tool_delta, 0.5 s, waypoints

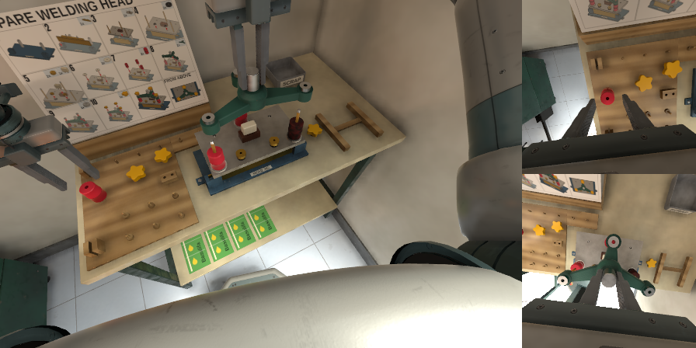R -19 283 410, 0 100 0, 90 0 44, 31. L -448 458 269, 0 100 0, 90 -1 44, 63. Base. Camera 549, 0 85 53, 100 0 0

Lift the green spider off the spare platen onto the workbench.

R575669564500500500469 L500499508500500500500 B500500500
